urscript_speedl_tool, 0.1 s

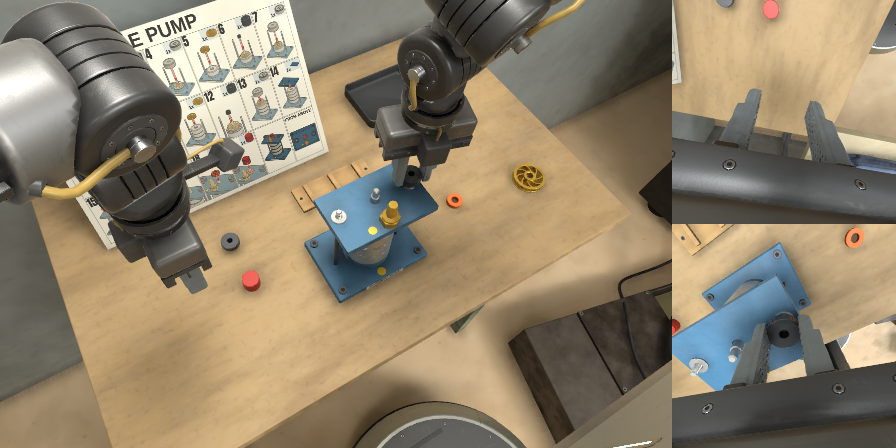R 120 552 393, 0 100 0, 97 0 24, 28. L -155 513 234, 0 100 0, 50 0 -86, 44. Camera 739, 2 87 49, 100 -3 0

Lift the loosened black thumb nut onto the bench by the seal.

speedl(in_tool([0.000, 0.000, -0.005, 0.00, 0.00, 0.00]), a=5) # right
rq_move(214) # right
speedl(in_tool([0.000, 0.000, 0.000, 0.00, 0.00, 0.00]), a=5) # left
rq_move(153) # left
